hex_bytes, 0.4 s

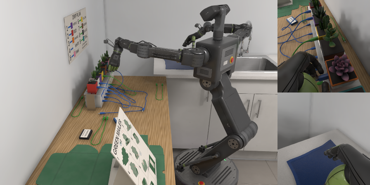R 417 565 2190, -36 91 -22, -52 0 86, 96, tips 15 -12 123, 21 106 124, 4 106 125, -13 107 122, -28 104 102. L -226 636 1785, -43 89 18, -3 -21 98, 10, tips 18 -30 106, 17 -65 108, 6 -43 74, -10 -40 66, -22 -39 59. Base. Camera 764, 0 41 91, 100 1 0

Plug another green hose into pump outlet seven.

8007FA7FD8008008000008008008008008008008008008008008008008008008007BF80D7467837C0915E75800800800800800800800800800800800800800800800800800800
